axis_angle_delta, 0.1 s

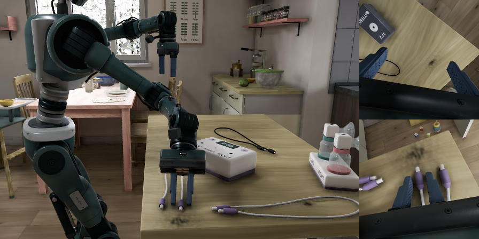R 202 -650 16, -33 -64 -70, -89 46 0, 26. L 414 -49 251, 0 0 -100, 0 100 0, 110. Base. Camera -81 -1254 374, 40 88 -24, 91 -41 1

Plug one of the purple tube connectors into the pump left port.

right position: 0.0 0.0 0.0; gripper: 0.0
left position: 0.0 0.0 0.0
base: 0.0 0.0 0.0
